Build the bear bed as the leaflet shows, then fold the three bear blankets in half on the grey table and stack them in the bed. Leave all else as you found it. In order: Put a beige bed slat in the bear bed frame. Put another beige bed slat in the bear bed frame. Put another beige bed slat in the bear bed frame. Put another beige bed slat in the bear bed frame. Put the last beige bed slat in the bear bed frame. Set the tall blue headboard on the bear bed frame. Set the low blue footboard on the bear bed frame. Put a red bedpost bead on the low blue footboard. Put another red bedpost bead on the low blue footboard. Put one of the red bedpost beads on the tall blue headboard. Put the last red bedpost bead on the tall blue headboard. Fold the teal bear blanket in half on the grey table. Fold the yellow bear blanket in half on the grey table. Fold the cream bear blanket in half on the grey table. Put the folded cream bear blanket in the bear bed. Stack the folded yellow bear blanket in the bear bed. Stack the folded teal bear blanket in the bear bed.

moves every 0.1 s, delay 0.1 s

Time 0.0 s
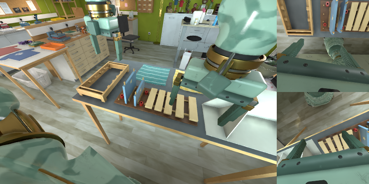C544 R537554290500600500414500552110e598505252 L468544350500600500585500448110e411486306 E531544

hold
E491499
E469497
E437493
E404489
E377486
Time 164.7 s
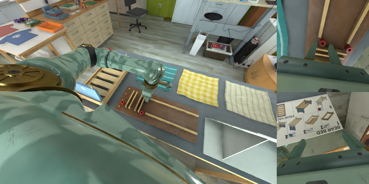C556 R651541258510594468593480470110e613492210 L515625325500600500460499408034e445565343 E537556

L501511500
L500515500
L500513500501500499500
L500508500
hold
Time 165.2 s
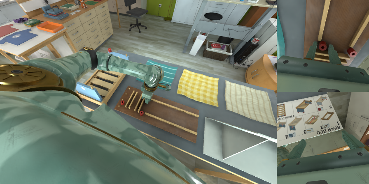C556 R651541258510594468593480470110e613492210 L515631325500600500459500409034e445569342 E537556

hold
hold
L500500500500500500466
hold
hold
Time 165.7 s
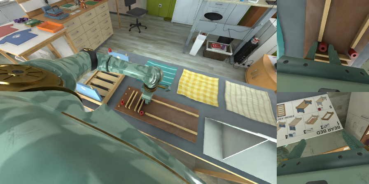C556 R651541258510594468593480470110e613492210 L515632325500600500459500409021e444569342 E537556

hold
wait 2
L500494499
L500488499
L500478500
L499468501
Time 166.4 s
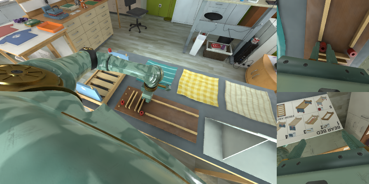C556 R651541258510594468593480470110e613492210 L515630325500600500459500409020e444568342 E537556

L497460504
L495457510
L490462520499500501500
L485470530
L482477536
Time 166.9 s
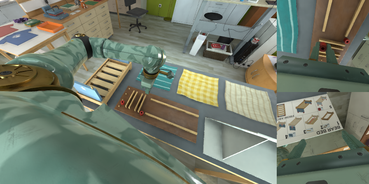C556 R651541258510594468593480470110e613492210 L513610330500600500459500409020e442556347 E537556

L480483539500500500500
L480485540
L480485540
L480485541
L480486541
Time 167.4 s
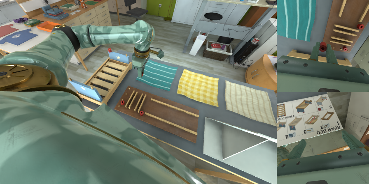C556 R651541258510594468593480470110e613492210 L503600351500600499459499409020e430548346 E537556

L480487541500500499500
L480488541
L479491541
L479494541
L479497542
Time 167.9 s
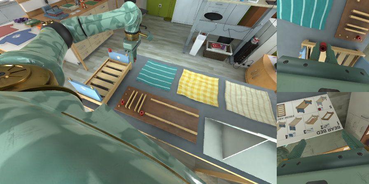C556 R651541258510594468593480470110e613492210 L492594373500600499459499409020e425545344 E537556

L480499542
L482500538
L484500532
L489500522
L494500513
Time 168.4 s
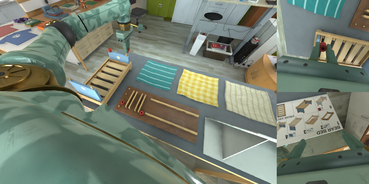C556 R651541258510594468593480470110e613492210 L482593395500600499459499409020e428545345 E537556

L498500506
hold
hold
hold
hold
L499502500
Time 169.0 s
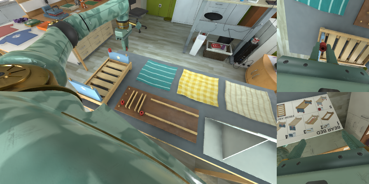C556 R651541258510594468593480470110e613492210 L480593398500600500459500409020e430545346 E537556

L499503500
L499504500
L499504500
L499505500
L500505500
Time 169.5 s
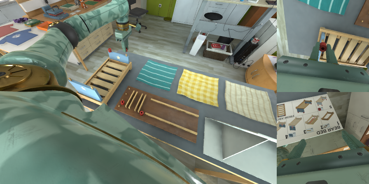C556 R651541258510594468593480470110e613492210 L480596399500600500459499409020e430546346 E537556

L500505500501500500500
L499505500
L498504500
L499503500
L500502500
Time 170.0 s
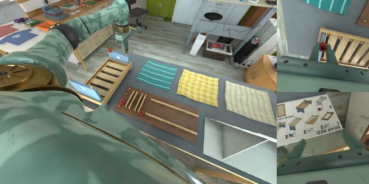C556 R651541258510594468593480470110e613492210 L479598399500600500459500409020e430548345 E537556

L500502500
L500503500
L500504500
L500504500
L499504499
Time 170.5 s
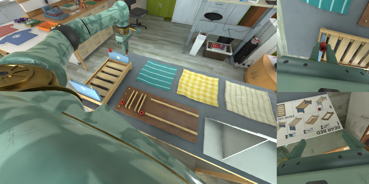C556 R651541258510594468593480470110e613492210 L479600399500600500459500409020e430548345 E537556

L499504499
L500504499
L500504500
L499505500
L499505500
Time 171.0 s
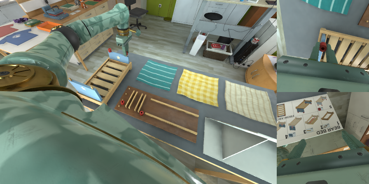C556 R651541258510594468593480470110e613492211 L480602399500600500459500409020e430549345 E537556

L499506500
L499507500
L499507500
hold
L499504500
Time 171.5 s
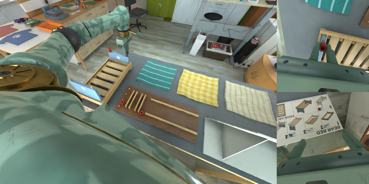C556 R651541258510594468593480470110e613492211 L480604399500600500459500409020e430550345 E537556

hold
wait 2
L499503500
L499506500
L499508500
L498507500
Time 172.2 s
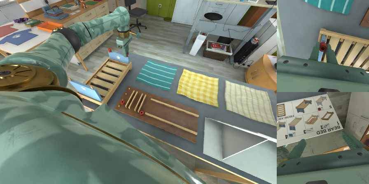C556 R651541258510594468593480470110e613492211 L480605399500600500459500409020e430551345 E537556

L498509500
hold
L499510501
L499511501
hold
